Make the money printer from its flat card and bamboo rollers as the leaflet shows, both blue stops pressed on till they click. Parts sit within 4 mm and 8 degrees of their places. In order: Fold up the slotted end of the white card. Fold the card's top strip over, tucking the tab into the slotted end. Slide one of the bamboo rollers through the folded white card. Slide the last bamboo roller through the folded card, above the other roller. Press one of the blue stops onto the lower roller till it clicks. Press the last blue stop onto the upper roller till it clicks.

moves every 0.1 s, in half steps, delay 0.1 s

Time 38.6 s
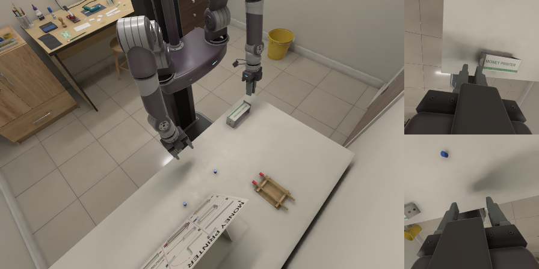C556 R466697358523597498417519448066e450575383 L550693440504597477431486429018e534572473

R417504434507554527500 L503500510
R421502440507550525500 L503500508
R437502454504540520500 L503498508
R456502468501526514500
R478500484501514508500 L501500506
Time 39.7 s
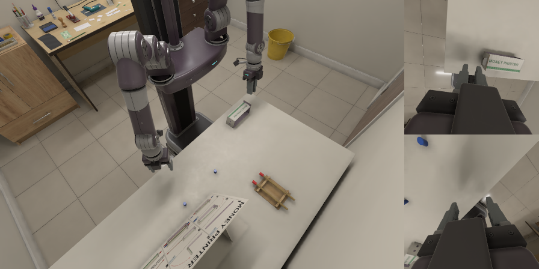C556 R445699342500600500400500491066e445580376 L551693442504597477431486429018e535571474

hold
R500498502 L500500504
hold
hold
hold
B498501505
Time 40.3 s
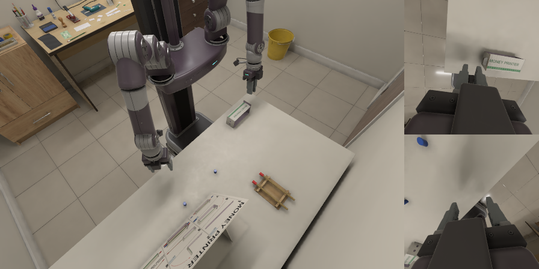C556 R445698342500600500400500491066e445580376 L551693442504597477431486429018e535572474

B494503519
B488506537
L501498506500500500500 B483508550
B482508553
L498498504 B485507544
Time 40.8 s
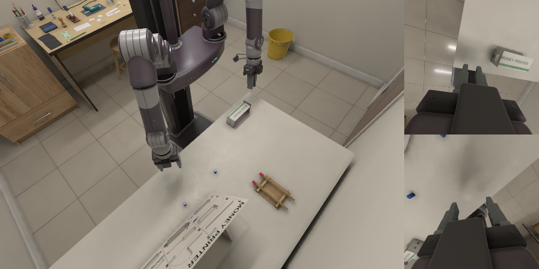C556 R456698345500600500402500482066e453580379 L553693454506597478437486423018e534571485

B491504527
B497501513
B501499514
B503499527
B503499542
